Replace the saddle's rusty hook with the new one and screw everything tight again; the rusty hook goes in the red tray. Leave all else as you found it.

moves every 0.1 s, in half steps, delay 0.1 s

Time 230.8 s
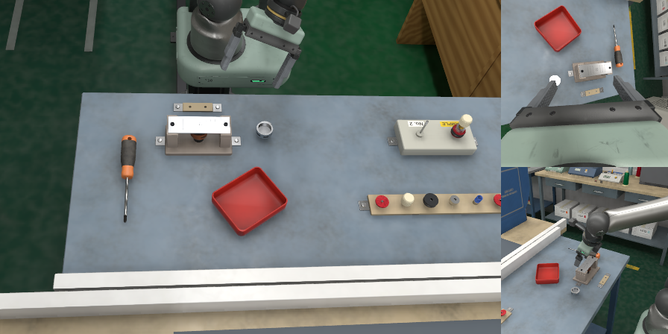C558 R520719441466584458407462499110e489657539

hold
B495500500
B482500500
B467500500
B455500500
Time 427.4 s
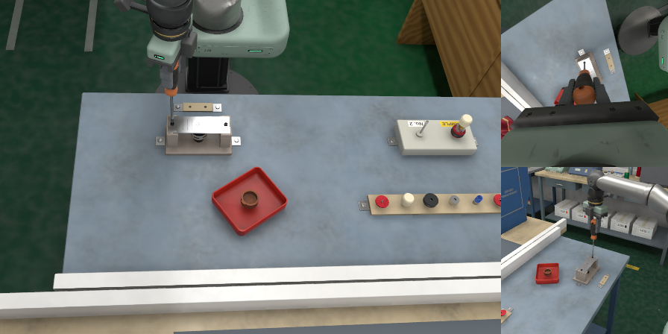C558 R482711431499600501526500597033e492666520

R500500500500390500500
R500500500500398500500
R500506500500436500500
R500510500500486500500
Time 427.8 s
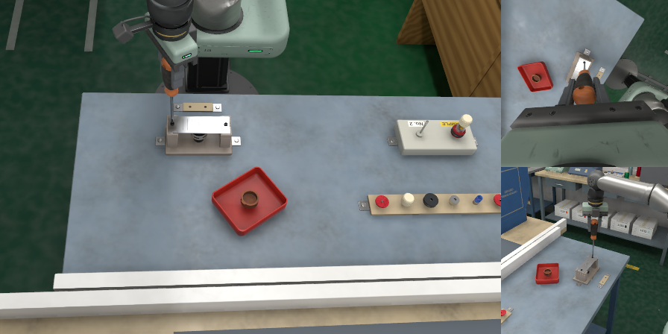C558 R482711431499600500437499578033e490666520

R500506500500544500500
R500504500500590500500
R500504500500610500500
R500504500500612500500
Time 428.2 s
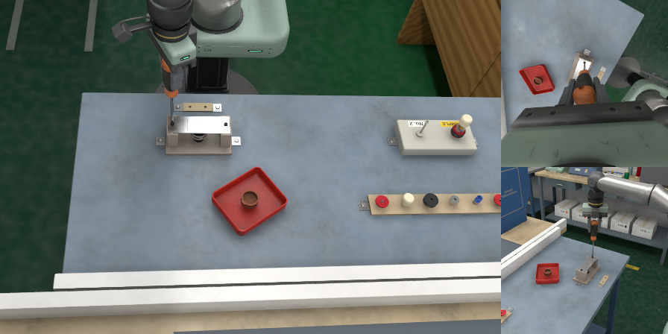C558 R482712431499600500449500586033e491665520

R500504500500614500500
R500504500500614500500
R501504499500614500500
R501504499500614500500
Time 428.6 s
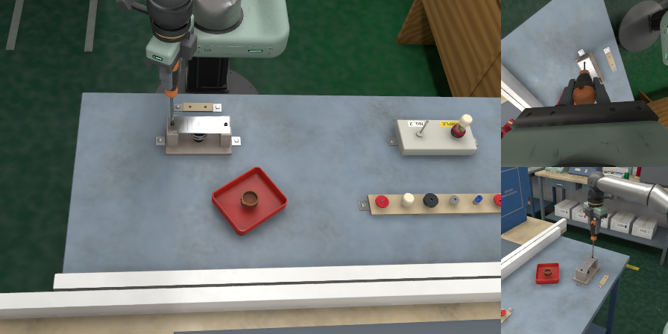C558 R482712431499600500532500595033e493665520

R501504499500614500500
R499504499500614500500
R499504499500614500500
R499504499500614500500
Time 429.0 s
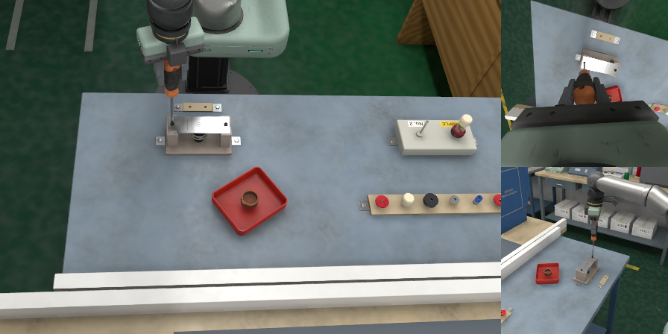C558 R482712431500600501596500528033e496666519

R500504500500614500500
R500504500500614500500
R500504500500612500500
R500504500500614500500
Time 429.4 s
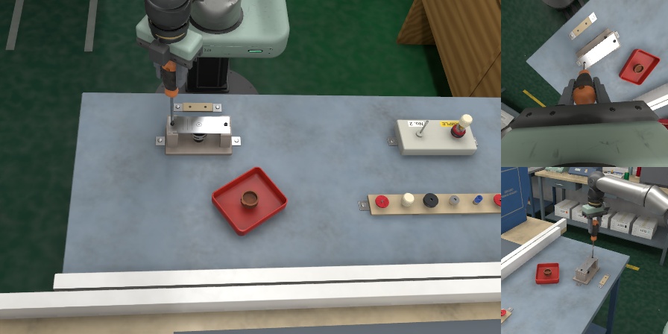C558 R482712431501600500584500446033e498666519

R500504500500614500500
R500504500501614501500
R500504500501614501500
R500504500501614501500
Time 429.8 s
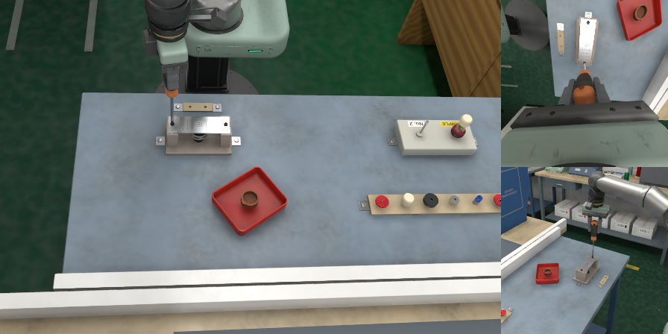C558 R482712431501600500514500401033e500666519

R500504500500614500500
R500504500500606500500
R500504500501566501500
R500504500501524501500
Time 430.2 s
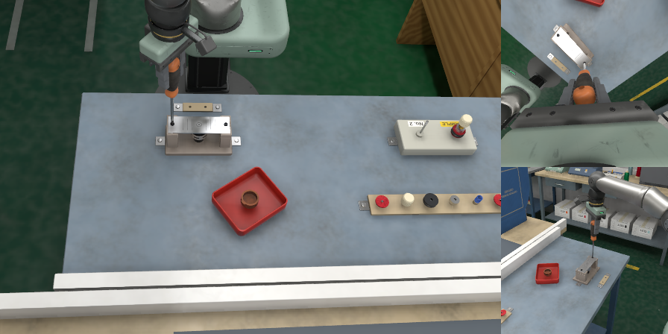C558 R482712431501600499444500417033e503666519

hold
hold
R500496500
R500492500500494500500
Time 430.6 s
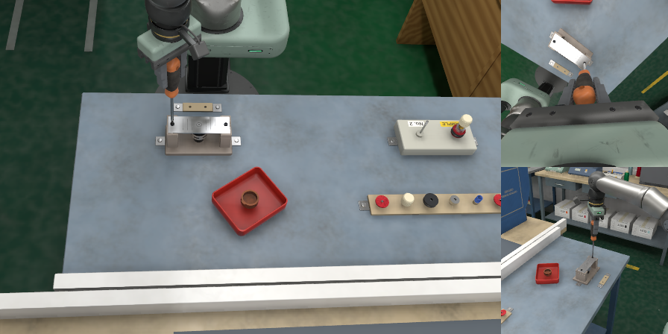C558 R482712431501600499429500430033e504666518

R500492500500454500500
R500496500500410500500
R499498499500392500500
R500498500500390500500
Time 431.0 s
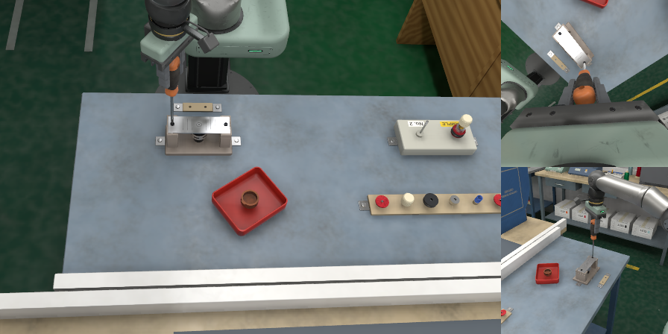C558 R482711431501600500458500409033e502666518

R500500500500388500500
R500500500500388500500
R500500500500388500500
R500500500500390500500
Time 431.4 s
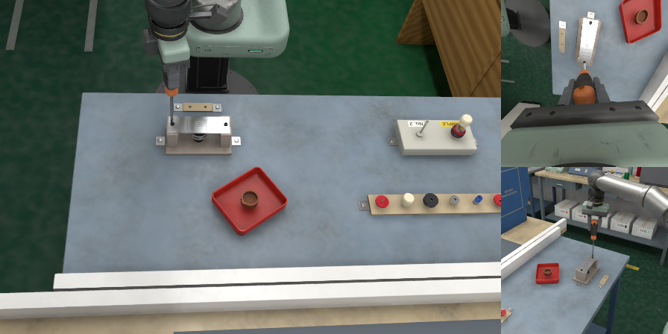C558 R482711431501600500541500409033e500666519

R500500500500390500500
R501500499500388500500
R500500500500388500500
R500500500500388500500
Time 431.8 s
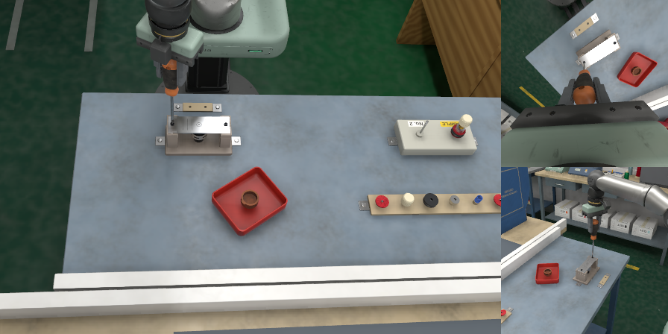C558 R482711431500600500596500471033e497666519

R500500500500388500500
R500500500501388501500
R500500500501390501500
R500500500500388500500
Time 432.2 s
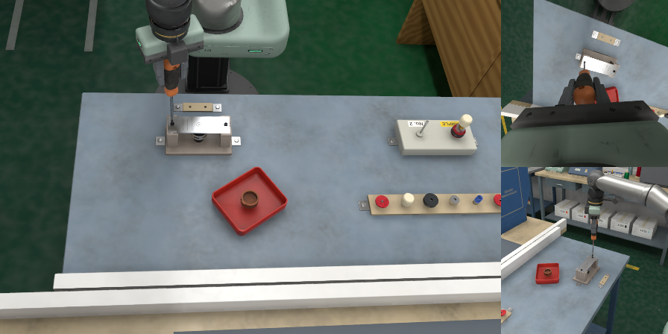C558 R482711431500600501585500553033e495666519

R501498501500388500500
R501498501500388500500
R500500500500390500500
R499500499500390500500
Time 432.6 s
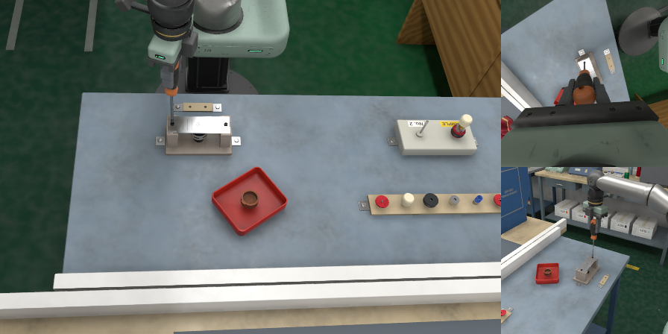C558 R482711431499600500525500597033e493665520

R500500500500388500500
R499502501500396500500
R499506501500436500500
R500510500500486500500
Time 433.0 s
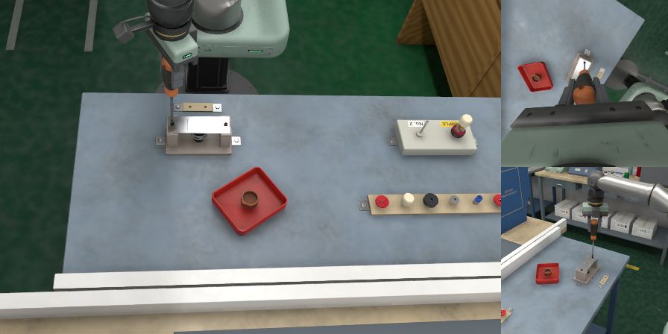C558 R482712431499600499437500578033e490665521

R500508500500544500500
R500504500500590500500
R500504500500610500500
R501504499500614500500
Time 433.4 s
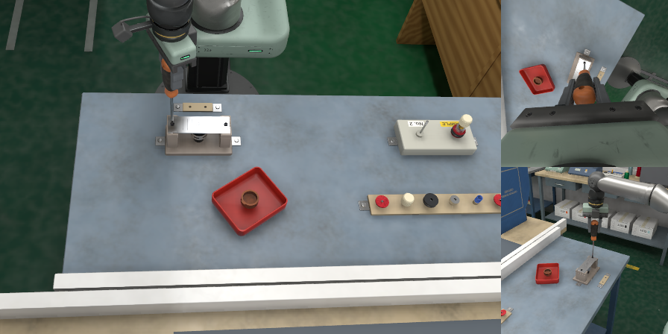C558 R482712431499600499449500586033e491665521

R501504499500614500500
R500504497501614499500
R499504499500614500500
R500504500500612500500
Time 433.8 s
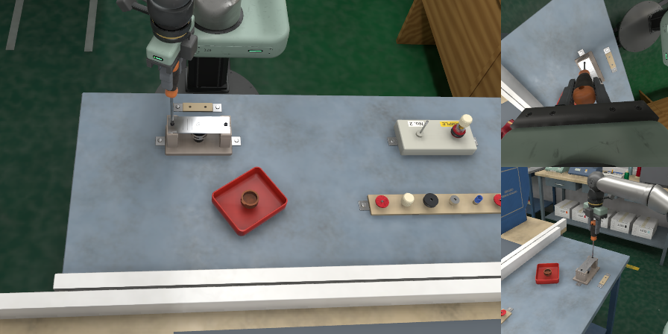C558 R482712431499600500542500591033e493665520

R500504500500614500500
R500504500500614500500
R501504499500614500500
R500504497500614500500
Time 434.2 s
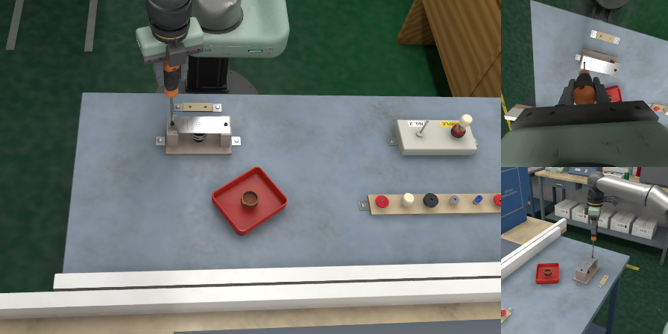C558 R482713431500600501596500529033e496665519

R500504497500614500500
R500504500500614500500
R500504500500614500500
R500504500500614500500
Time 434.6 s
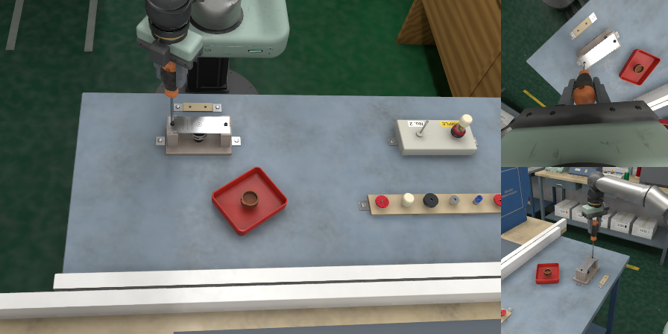C558 R482713431501600501589500455033e498666519

R500504500500614500500
R500504500500614500500
R500504500500614500500
R500504500501614501500
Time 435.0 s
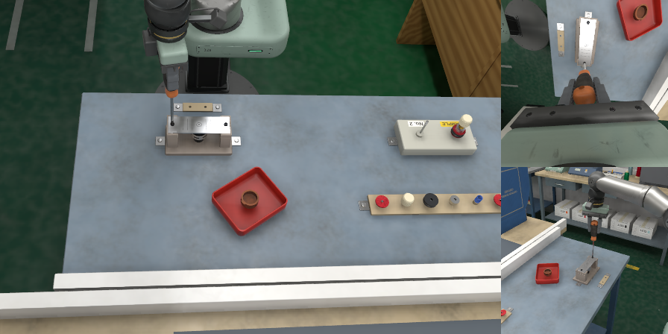C558 R482713431501600500515500401033e500666519

R500504500501614501500
R500504500500606500500
R500504500500566500500
R500504500501524501500
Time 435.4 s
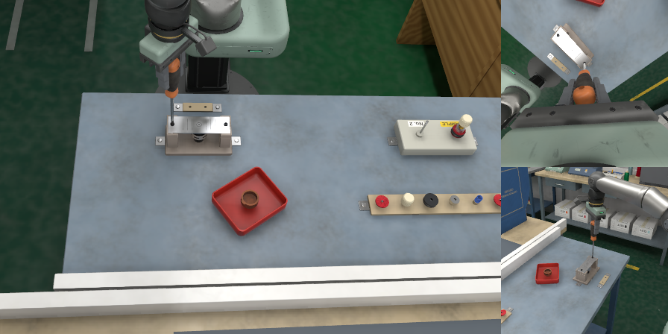C558 R482713431501600499436500423033e503666519

hold
hold
R500496500
R500492500500494500500
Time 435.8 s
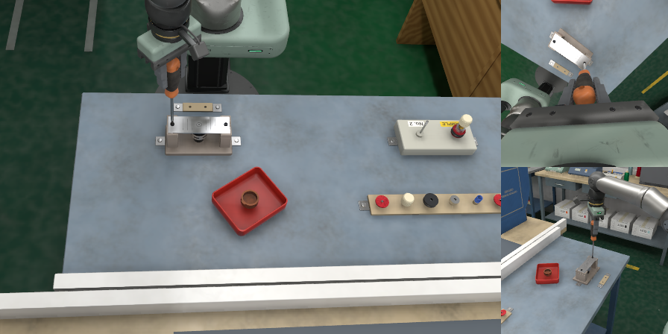C558 R482713431501600499429500430033e504666518

R500492500500454500500
R500496500500410500500
R499498499500392500500
R500498500500390500500
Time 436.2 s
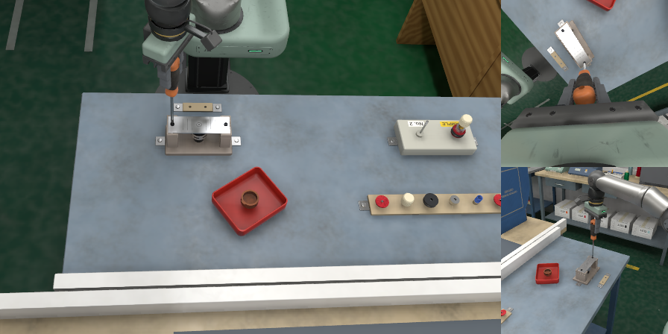C558 R482712431501600500458500409033e502666518

R500500500500388500500
R500500500500388500500
R500500500500388500500
R500500500500390500500
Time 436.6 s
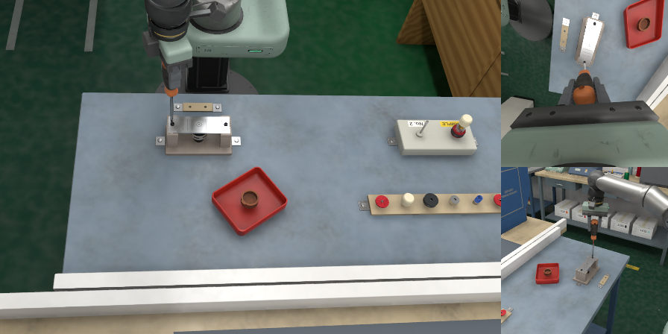C558 R482711431501600500541500409033e500666518

R500500500500390500500
R500500500501388499500
R500500500500388500500
R500500500500388500500
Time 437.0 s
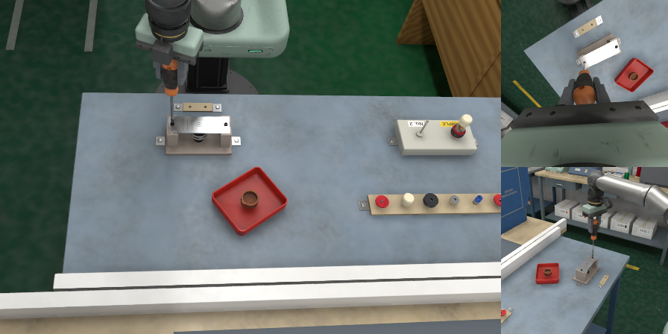C558 R482712431500600501598500481033e497666519

R501498501500388500500
R500500500500388500500
R500500500500388500500
R500500500500388500500
